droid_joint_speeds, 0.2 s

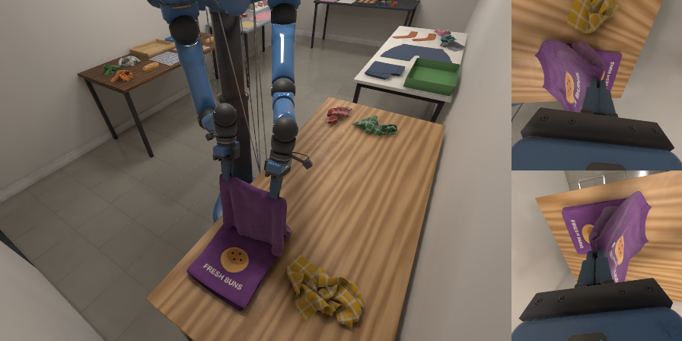R joints -6 21 108 -10 -112 -41, 578 -205 1136, 29 -14 -95, -61 73 -30, 6. L joints -22 52 50 8 -82 -116, 721 -79 1138, 27 -25 -93, 61 -71 36, 4. Torso joints 841. Base. Camera 1263 -304 1798, -70 21 -68, 32 95 -4

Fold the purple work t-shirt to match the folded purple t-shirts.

[0.19, 0.05, -0.10, 0.39, -0.02, 0.03, 0.93, -0.02, 0.00, -0.07, -0.04, 0.14, 0.01, 1.00, 0.000, 0.000, 0.000, 0.00]
